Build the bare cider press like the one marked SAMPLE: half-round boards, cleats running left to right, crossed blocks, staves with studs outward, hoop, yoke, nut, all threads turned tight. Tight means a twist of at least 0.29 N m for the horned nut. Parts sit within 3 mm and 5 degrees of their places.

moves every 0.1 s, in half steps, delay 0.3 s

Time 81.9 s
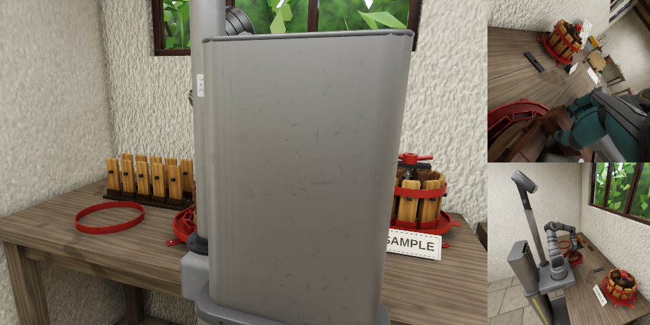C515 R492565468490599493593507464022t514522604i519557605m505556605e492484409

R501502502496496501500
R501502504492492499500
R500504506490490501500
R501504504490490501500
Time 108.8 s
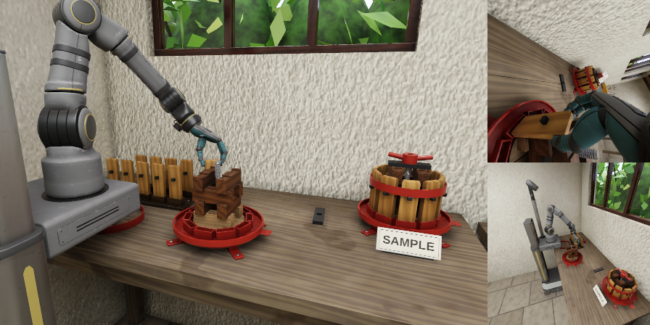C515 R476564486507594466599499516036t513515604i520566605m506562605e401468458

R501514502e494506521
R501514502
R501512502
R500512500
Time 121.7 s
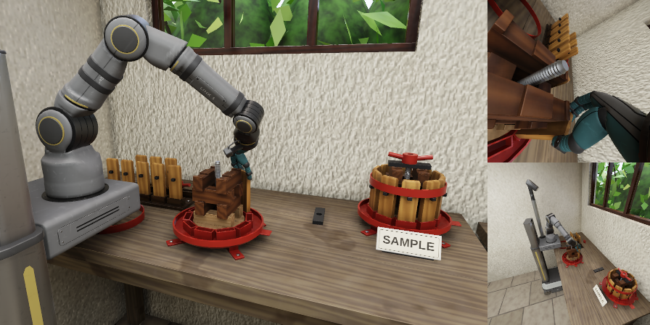C515 R501570477528595516453499588036t512514604i520565605m505561605e439482435

Rt502509499i499493499
R501498502t500502500i500498500m500499500
Rt500499500i500501500m500501500
Rt500499500i500501500m500502500
Rt500498500i500502500m500503500
R500496503t500498500i500502500m500503500
R498482501t500493500i500507500m500509500
R498466501t500495500i500506500
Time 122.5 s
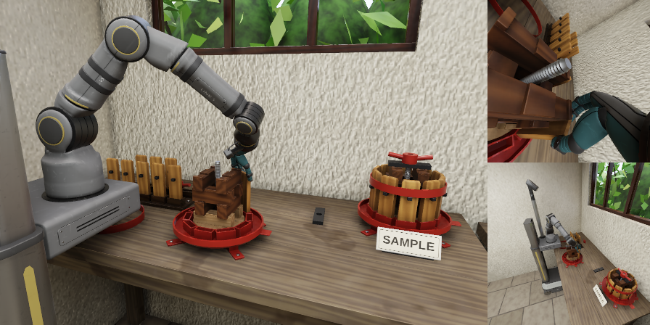C515 R501571477528595516453499588039t512513605i520567605m505562605e439482435

R498448501i500503500
R497442503501496502500t500505500i500497500m500496500
R485446510500484503500t500511500i500490500m500489500
R467460520498470504500t500512500i500488500
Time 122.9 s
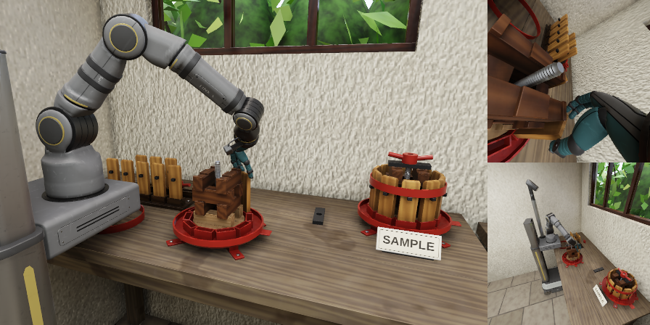C515 R501569477528595516453499588050t512508605i520573605m505569605e438481435

R445476534494448505500t500504500i500489500m500495500
R426490546492432507500t500504500i500494500m500497501
R410498554491416508500t501502499i500499500m500499500
R402502558488410508500t501508498i499498499m500496499
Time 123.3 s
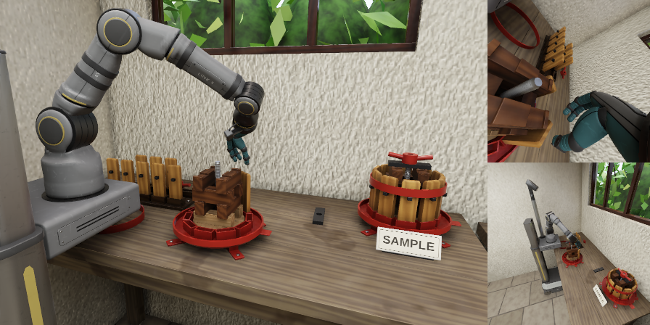C515 R497559479525595519444498583033t512517605i520564606m505561605e435478436

R399504561487408506500t500501500i500499500m500499500
R401506562485408505500
R399508564487408503500
R398508562486408502500m500501500
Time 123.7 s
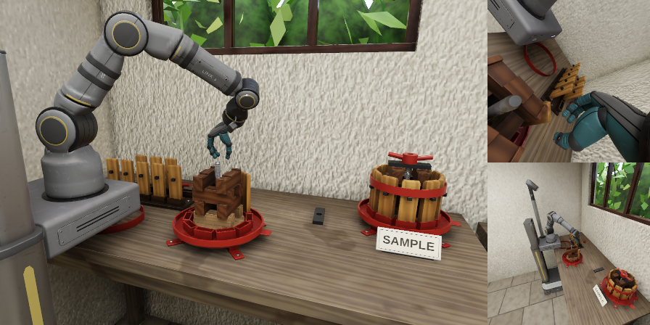C515 R481558488511597522411499546025t513521604i520559605m505558605e436479441

R398510562486408499500
R398510562487408498500
R396510563488406495500
R395510562489406494500
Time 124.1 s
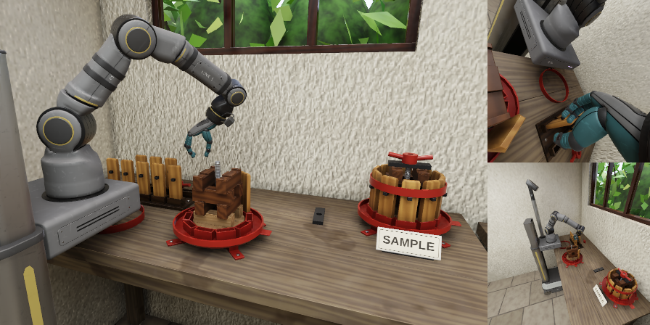C515 R463560499498599516400500492027t513519605i520559605m506559605e436480449

R395512562489408491500
R398516559491410492500
R407520554492418491500
R421522547495430491500
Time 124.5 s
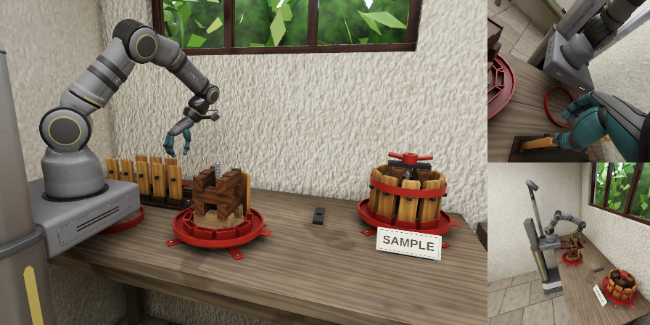C515 R445562509495600507420500439028t513519605i520559605m506559605e434481460

R444528533498450494500
R466532519499470496500
R484526509
hold
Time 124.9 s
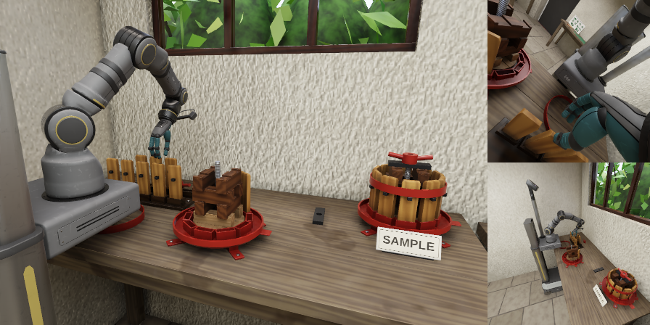C515 R429565518499600501458500409028t513519605i520559605m506559605e430484472

hold
hold
hold
hold
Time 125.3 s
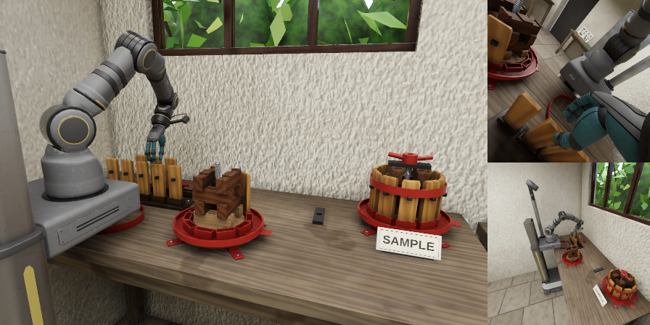C515 R426569520500600500466500406028t513519605i520559605m506559605e429486476

R502498499
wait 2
R503516500
R504532499t500504500i500497500m500497500
R504546499498498501500t500506500i500494500m500495500
R502544499m500495500
R500530500t500505500i500494500m500495500
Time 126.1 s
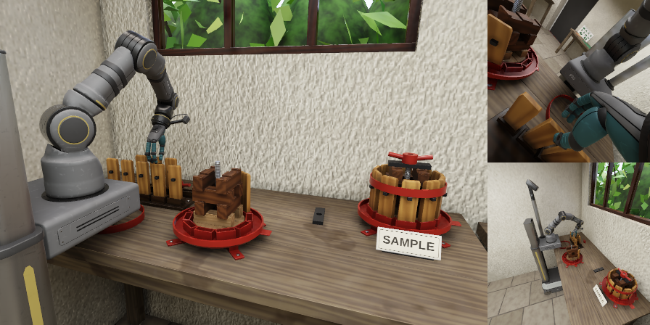C515 R426570520500600500466500406028t513519605i520559605m506559605e429486476

R500514500t500505500i500494500m500495500
Rt500505500i500494500m500495500
Rt500505500i500494500m500495500
Rt500500499i499499500m500495500
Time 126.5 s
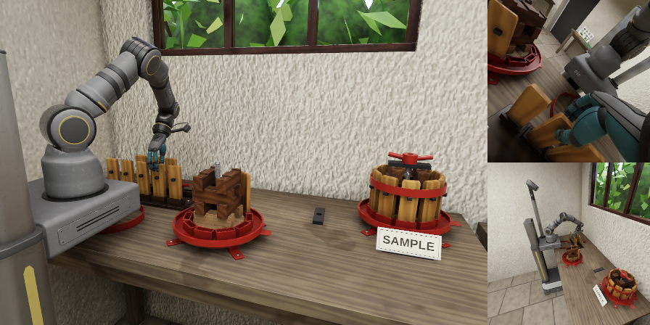C515 R426577519500600499466499406017t513525605i520553606m505554605e430490479

Rt501509497i499495498m500497498
Rt502517494i498492497m499494497
Rt503524491i498489495m499492495
hold
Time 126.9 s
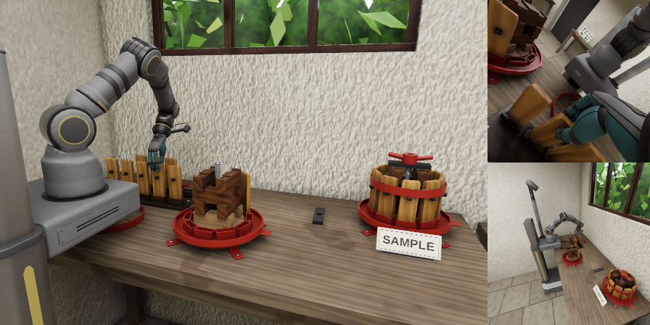C515 R426577519500600500466500406011t512525605i520549606m506549606e431490479

R500496500
R500480500
R501462502501502502500
R505448506501504502500
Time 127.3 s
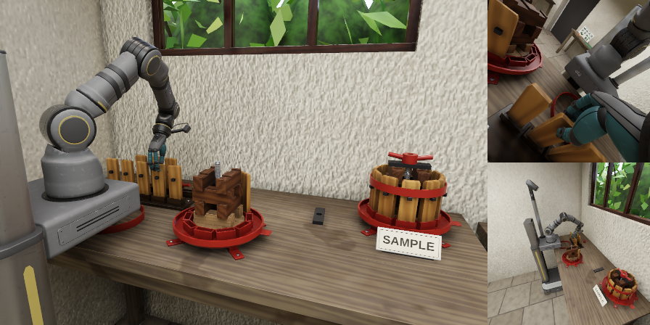C515 R426578519500600500466500406009t512528604i521549605m505549605e431490479

R512442514502512499500
R534446527502528499500
R556454534503548497500
R585464522502568496500
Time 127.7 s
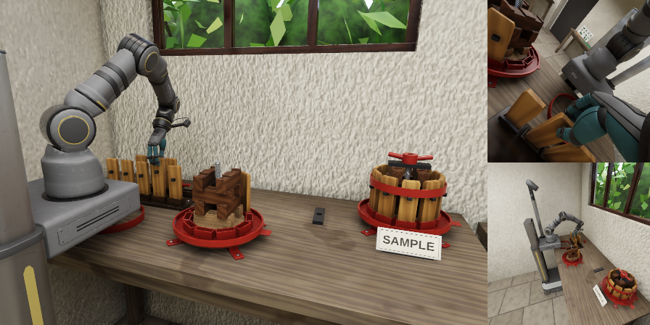C515 R427571520499600500465500406009t512528604i521549605m505550605e430488477

R601472500503580495500
R601478473503588495500
R590482451503592495500
R573488432502594496500
